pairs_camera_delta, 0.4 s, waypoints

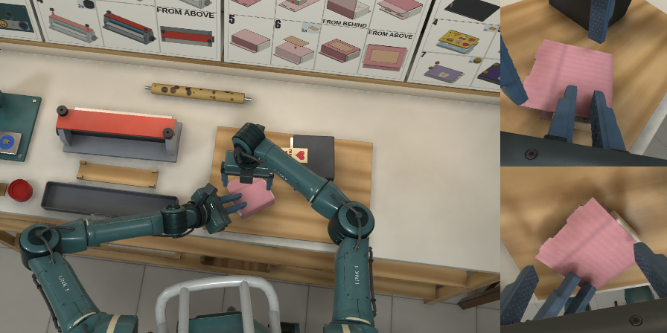R -8 44 1493, -2 51 86, 100 9 -2, 102. L -28 91 1495, 73 -18 66, 47 83 -31, 16. Base. Camera 1496, 0 -34 -94

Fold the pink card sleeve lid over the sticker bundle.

R: position x=+6 y=+9 z=-4 rotation rx=-0.3 ry=+6.0 rz=+16.8 | L: position x=-1 y=+1 z=+2 rotation rx=-0.1 ry=-0.4 rz=+0.0 | base forward=+0 left=+0 turn_left=+0.0
